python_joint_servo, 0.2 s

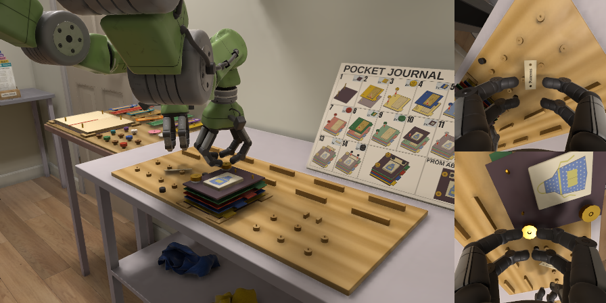R joints -33 7 29 60 146 113 13, 466 72 869, 2 8 -100, -96 29 1, 18, tips 19 -18 131, 18 17 131, -18 9 128, -18 -9 128. L joints 10 -15 62 41 49 -119 -102, 456 225 866, -11 -17 -98, 66 72 -20, 33, tips 19 25 131, 18 -25 131, -18 -24 131, -18 24 130. Torso joints 821. Base. Camera -100 -529 1183, 66 68 -33, 71 -70 -2
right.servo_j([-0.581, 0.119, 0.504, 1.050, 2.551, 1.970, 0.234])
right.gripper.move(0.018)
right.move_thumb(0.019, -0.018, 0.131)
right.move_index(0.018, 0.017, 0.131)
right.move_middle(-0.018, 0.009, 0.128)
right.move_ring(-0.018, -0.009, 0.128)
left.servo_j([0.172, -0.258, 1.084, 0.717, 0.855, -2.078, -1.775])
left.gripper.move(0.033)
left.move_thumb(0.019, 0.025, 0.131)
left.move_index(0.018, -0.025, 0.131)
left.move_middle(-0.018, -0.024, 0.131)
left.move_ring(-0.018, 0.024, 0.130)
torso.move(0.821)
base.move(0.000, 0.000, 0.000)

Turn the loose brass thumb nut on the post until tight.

right.servo_j([-0.582, 0.134, 0.457, 1.088, 2.525, 1.948, 0.732])
right.gripper.move(0.004)
right.move_thumb(0.019, -0.013, 0.129)
right.move_index(0.018, 0.009, 0.128)
right.move_middle(-0.018, 0.010, 0.128)
left.servo_j([0.172, -0.256, 1.083, 0.716, 0.855, -2.078, -1.775])
left.move_middle(-0.018, -0.025, 0.131)
left.move_ring(-0.018, 0.025, 0.130)
